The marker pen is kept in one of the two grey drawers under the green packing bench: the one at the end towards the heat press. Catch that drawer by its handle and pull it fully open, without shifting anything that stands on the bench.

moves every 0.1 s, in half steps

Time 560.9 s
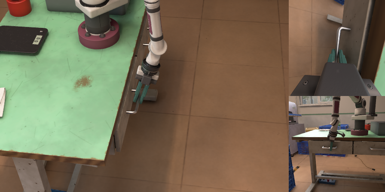C544 R482829582467593484406469513012

R580500486493500487500
R600500483490500484500
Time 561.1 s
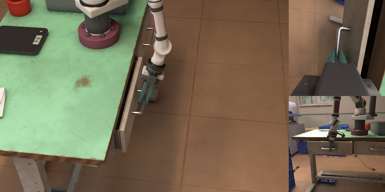C544 R489829581470594483405472514012

R614500480489500483500
R618500481489500483500
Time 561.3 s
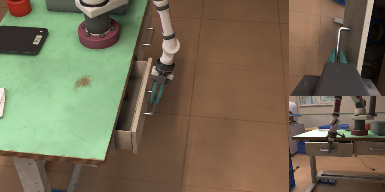C544 R500829579475595480404477514012

R620502480491500480500
R620502478491500480500
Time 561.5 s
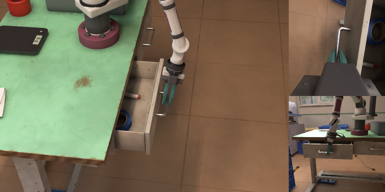C544 R512829577480595478402483514012

R620502478489500481500
R620502478489500481500
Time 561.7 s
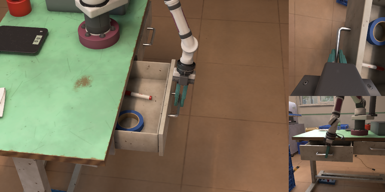C544 R524829576486596475402489514012

R620500478489502481500
R618500479489502481500
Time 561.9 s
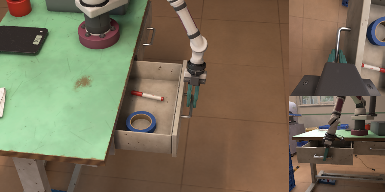C544 R536830574491596472401495514012

R610500480489502483500
R596500483492502484500
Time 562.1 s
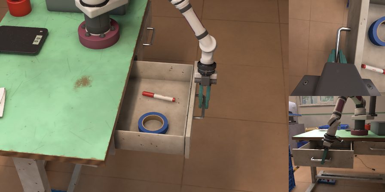C544 R547829572496595469401500514012

R577500485493502486500
R562500488493502487500
